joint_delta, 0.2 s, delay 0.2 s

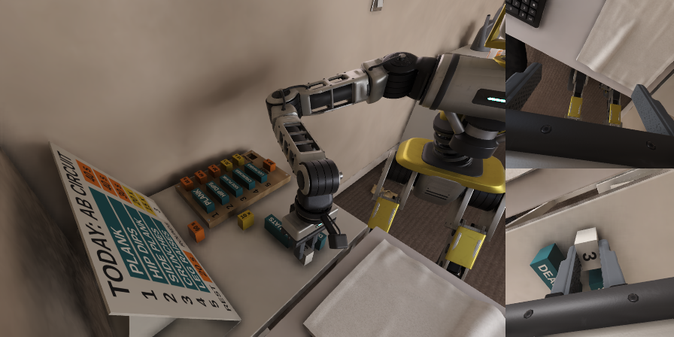R joints 66 53 -72 98 -104 90 -24, 454 -263 34, 0 0 -100, 92 -39 0, 23. L joints 122 28 -102 81 -63 98 -128, 471 133 308, 0 0 -100, 0 -100 0, 110. Torso joints 310. Base. Camera 801 -174 521, -67 -44 -60, -55 84 0

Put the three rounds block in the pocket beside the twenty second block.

R528517518524527539505477
